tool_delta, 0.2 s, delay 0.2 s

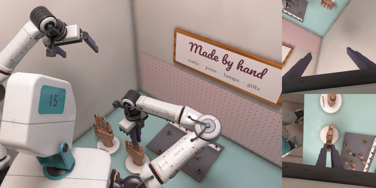R -75 925 690, 0 100 0, 66 0 75, 13. L -280 551 862, 15 82 55, -99 15 4, 128. Base. Camera 1930, -4 68 73, 100 6 0

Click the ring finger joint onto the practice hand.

R500500492500500500507 L500500500 B500500500
